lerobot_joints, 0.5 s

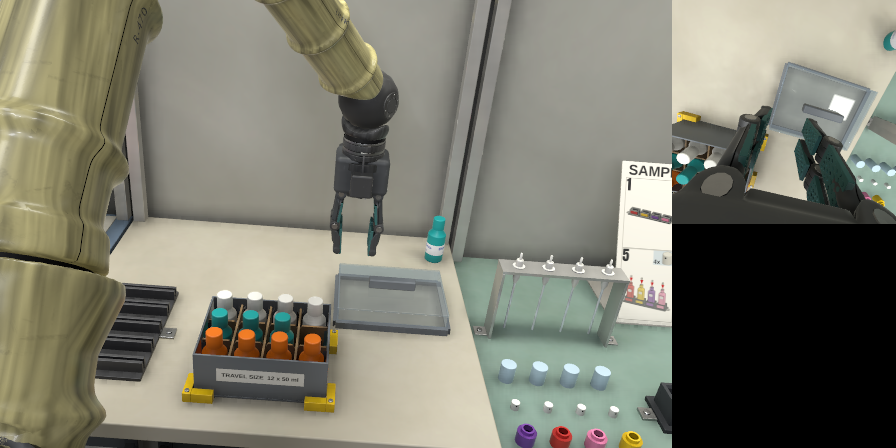R joints 139 14 -43 97 25 -46 -38, 613 -685 143, 0 0 -100, -38 -93 0, 42. Torso joints 593. Camera -192 -316 639, 81 -34 -47, -35 -93 7
{"j1.pos": 139.5, "j2.pos": 14.0, "j3.pos": -43.2, "j4.pos": 97.4, "j5.pos": 25.4, "j6.pos": -46.5, "j7.pos": -37.9, "grip.pos": 38, "t1.pos": 592.6}

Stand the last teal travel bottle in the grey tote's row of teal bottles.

{"j1.pos": 131.5, "j2.pos": 22.6, "j3.pos": -44.0, "j4.pos": 76.9, "j5.pos": 24.1, "j6.pos": -55.8, "j7.pos": -36.6, "grip.pos": 38, "t1.pos": 592.1}
